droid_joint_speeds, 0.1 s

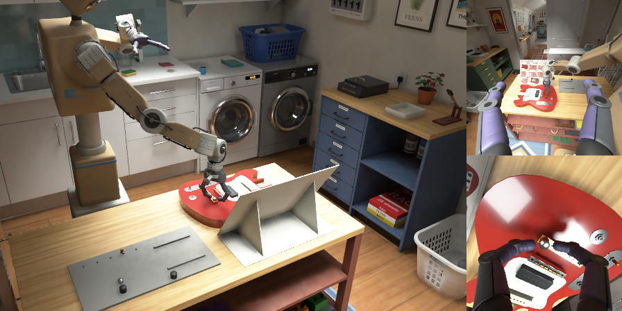R joints 33 35 4 35 -61 -60 -94, 382 -524 60, 0 0 -100, -61 79 0, 25, tips 0 -21 130, 0 21 131. L joints 66 25 -44 139 -57 -21 -164, 295 -60 554, 21 -95 -21, -98 -21 0, 126, tips 0 75 146, 0 -74 147. Torso joints 714. Base. Camera -193 -1805 979, 40 79 -46, 90 -44 3

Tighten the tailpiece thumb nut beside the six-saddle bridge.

[0.00, 0.00, 0.00, 0.00, 0.00, 0.00, 0.00, 0.81, 0.000, 0.024, -0.002, 0.000, -0.033, -0.001, 0.00, 0.00, 0.00, 0.00, 0.00, 0.00, 0.00, 0.00, 0.000, 0.000, 0.000, 0.000, 0.000, 0.000, 0.000, 0.000, 0.000, 0.00]
